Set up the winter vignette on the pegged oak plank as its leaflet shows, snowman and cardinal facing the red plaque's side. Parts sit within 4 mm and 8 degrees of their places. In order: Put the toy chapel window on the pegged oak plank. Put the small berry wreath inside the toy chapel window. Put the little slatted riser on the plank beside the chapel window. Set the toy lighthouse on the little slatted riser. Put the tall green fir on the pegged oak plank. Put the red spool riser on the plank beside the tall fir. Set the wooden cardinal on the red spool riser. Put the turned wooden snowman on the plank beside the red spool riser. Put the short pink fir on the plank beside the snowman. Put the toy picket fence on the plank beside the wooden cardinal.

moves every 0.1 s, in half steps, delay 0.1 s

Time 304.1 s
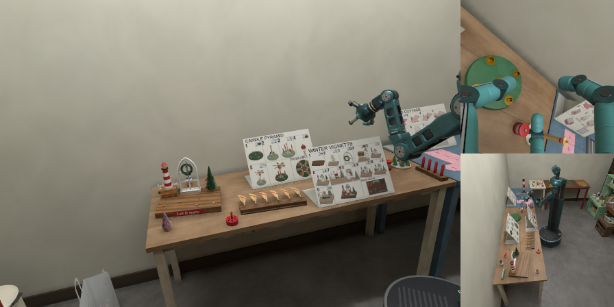C521 R681612621507555583593466514065t500459652i535520652m465520652e699630540

R494502500 B455502456
B464502465
B473501473
R494502502 B484501484
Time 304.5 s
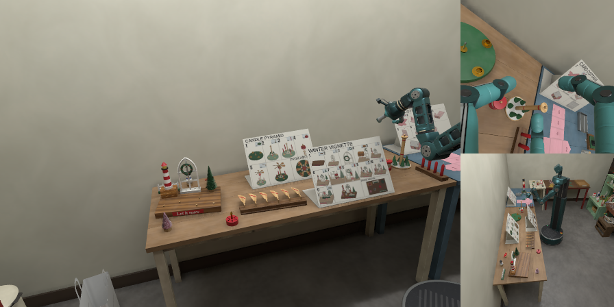C521 R712612616517555582594466503065t500459652i535520652m465520652e721630535

R492502503
R490502503
hold
hold
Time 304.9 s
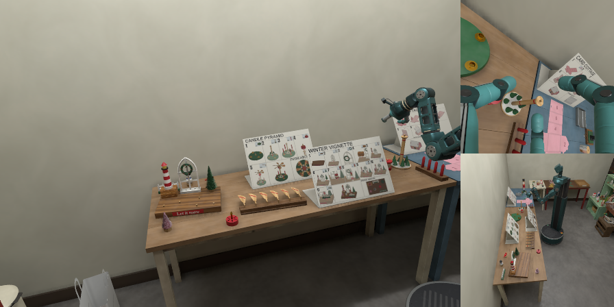C521 R712612616518555582594466503065t500459652i535520652m465520652e722630534

hold
hold
hold
hold
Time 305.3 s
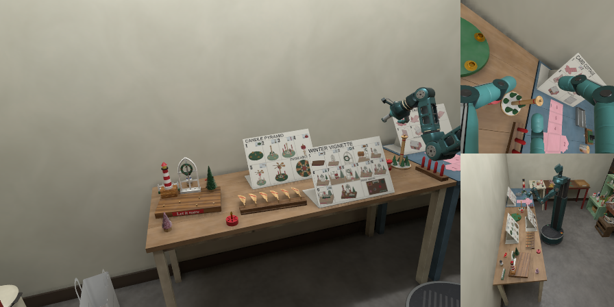C521 R713612616518555582594466502065t500459652i535520652m465520652e722630534

R500522502496500498500
R504546502490502499500
R508574501480504498500
R508594503472506499500
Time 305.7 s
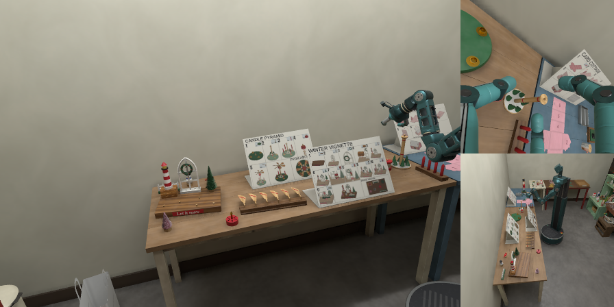C521 R714621616520561577594465504065t500459652i535520652m465520652e723632532

R507610505472504499500
R507614505480504500500
R506616503488502501500
R504614502492502501500
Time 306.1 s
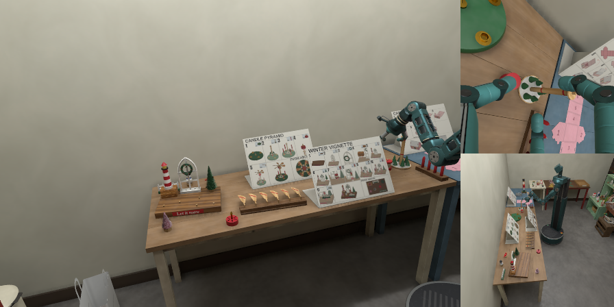C521 R715646617522572566594466506065t500459652i535520652m465520652e723637527

R502614504
R503608506
R503590512
R505566514
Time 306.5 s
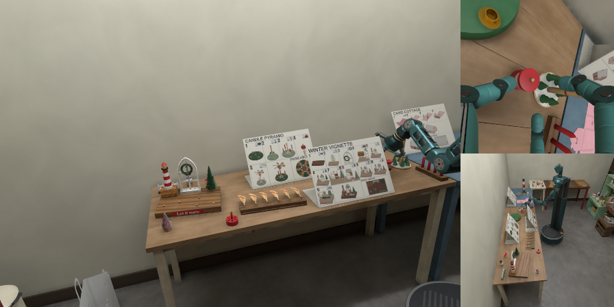C521 R716668619522573564594466507065t500459652i535520652m465520652e724641520

R505534510
R502510504
hold
hold
hold
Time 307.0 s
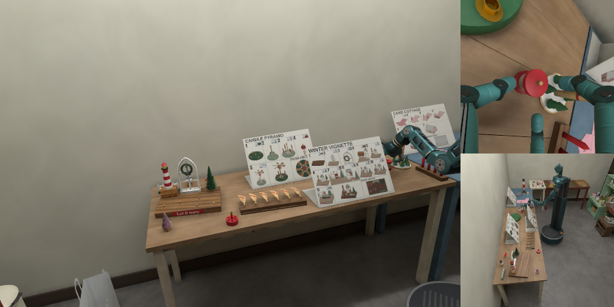C521 R717673620522573565594466507065t500459652i535520652m465520652e725641520

hold
R505522510
R510544519
R512550523
R510538525t500503500i498499500m502499500
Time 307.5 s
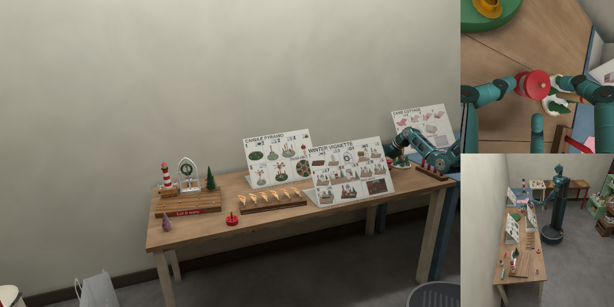C521 R718679623522573565594466507065t500459652i535520652m465520652e725640522

R508528519t500505500i496498500m504498500
R505516514
R503508508t500504500i496498500m503498500
Rt500503499i496498499m503498499
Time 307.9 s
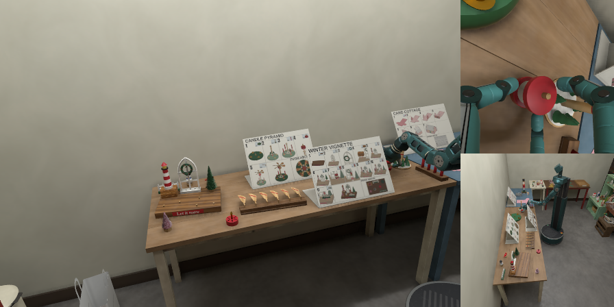C521 R719684627522573565594466507057t500464652i532518652m468518652e726638525

R500500500t500501500i499499500m501500500
Rt500503499i497498499m503498499
Rt500506499i492495498m508495498
Rt500503501i497498501m503499501
Rt500503501i498499501m502499501
